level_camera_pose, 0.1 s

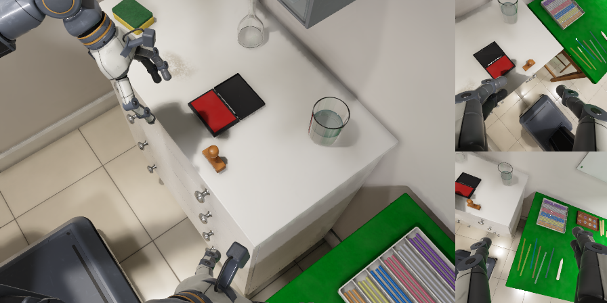R 37 611 101, 48 80 35, 79 -23 -57, 126, tips 0 -75 146, 12 74 147, -12 74 147. L -135 701 457, 45 88 -17, -13 -12 -98, 80, tips 0 50 146, 12 -47 147, -12 -47 147. Camera 929, 0 90 44, 100 0 0
R509653275548580535579477443126t500500500i500500500m500500500 L466675364545588483487488402080t500500500i500500500m500500500

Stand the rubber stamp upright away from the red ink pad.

L474684360544590495500494400063t500487499i500513499m500513499
